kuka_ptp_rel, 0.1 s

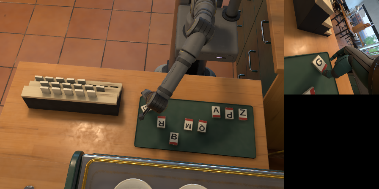R joints 2 59 -29 65 0 90 120, 452 -197 46, -10 16 -98, -85 -53 0, 25, tips 13 14 105, 12 66 106, 6 36 62. Torso joints 520. Base. Camera 1170 -150 1334, -51 -6 -86, -10 100 -1

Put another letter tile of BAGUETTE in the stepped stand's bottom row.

PTP_REL {A1 0.64, A2 1.42, A3 0.15, A4 -1.58, A5 -0.01, A6 -0.16, A7 -0.42}
GRIP(27.3)
